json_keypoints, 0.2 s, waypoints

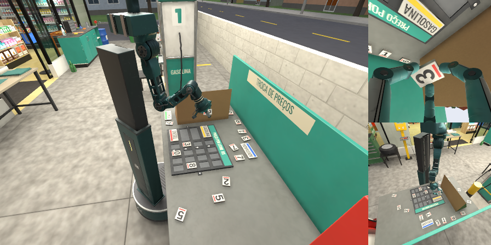R 272 -290 184, 61 9 -78, 37 85 39, 43, tips 0 -31 152, 25 14 152, -26 15 152. Base. Camera -539 -822 819, 59 54 -60, 66 -75 -2
{"arm": {"points": [198.1, -300.6, 277.9, 260.2, -316.3, 171.6, 283.3, -262.7, 196.0], "thumb": [0.0, -31.0, 152.4], "index": [25.1, 14.5, 152.1], "middle": [-25.8, 14.9, 151.9]}, "base": [0.0, 0.0, 0.000]}

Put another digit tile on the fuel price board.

{"arm": {"points": [169.8, -319.7, 250.0, 217.3, -333.0, 137.9, 235.5, -289.8, 151.1], "thumb": [0.0, -25.4, 150.2], "index": [19.7, 11.6, 149.9], "middle": [-19.8, 9.9, 148.9]}, "base": [0.1, 0.0, 0.000]}
